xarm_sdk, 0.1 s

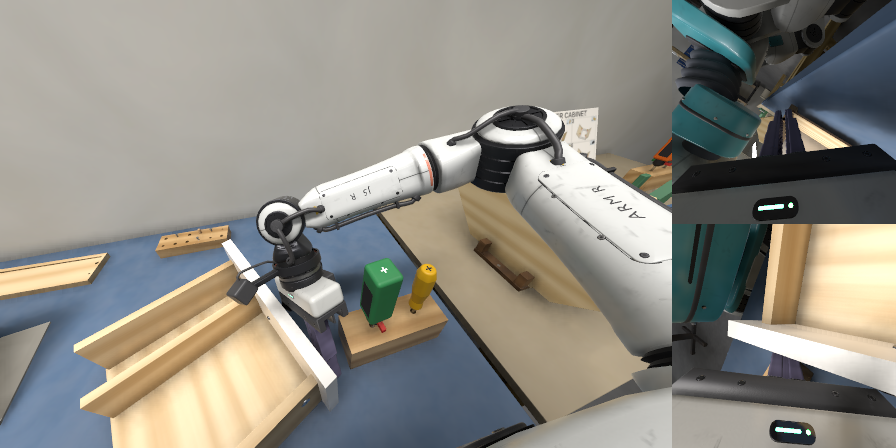R 278 -58 52, -50 -10 -86, 79 35 -50, 0. L 146 221 34, 3 -92 -39, 71 30 -64, 6. Base. Camera 151 -26 468, 73 -23 -64, -30 -95 0
right.set_servo_cartesian([277.8, -58.3, 52.1, -150.0, -5.2, 110.7])
right.set_gripper_position(0)
left.set_servo_cartesian([145.9, 221.5, 34.3, -121.2, 41.3, 160.4])
left.set_gripper_position(41)
base.move(0.0, 0.0, 0.0)

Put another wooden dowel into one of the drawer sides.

right.set_servo_cartesian([277.5, -57.7, 52.1, -149.9, -5.4, 110.6])
left.set_servo_cartesian([145.9, 221.4, 33.4, -121.8, 41.3, 160.0])
left.set_gripper_position(147)
base.move(0.1, -0.1, 0.0)
